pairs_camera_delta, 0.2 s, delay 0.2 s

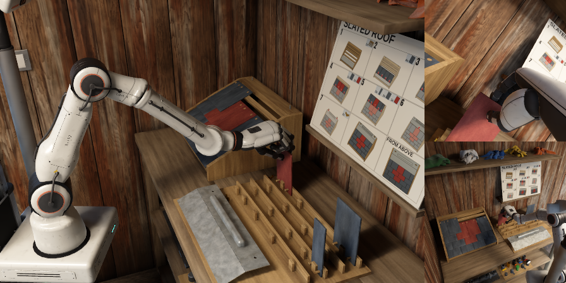R 244 37 1572, 64 56 53, 70 -71 -10, 6, tips 21 51 176, 34 79 178, 9 78 178, -14 57 91, -30 56 82. Base. Camera 928, -4 -89 -46

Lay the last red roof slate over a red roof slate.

position x=-8 y=-33 z=-19 rotation rx=+0.1 ry=+0.2 rz=-0.4 grip=-6 thumb thumb_x=+3 thumb_y=+28 thumb_z=-10 index index_x=-3 index_y=-14 index_z=-5 middle middle_x=-1 middle_y=-12 middle_z=-6 ring ring_x=+0 ring_y=+1 ring_z=-6 little little_x=+1 little_y=+1 little_z=-5 | base forward=+0 left=+0 turn_left=+0.0
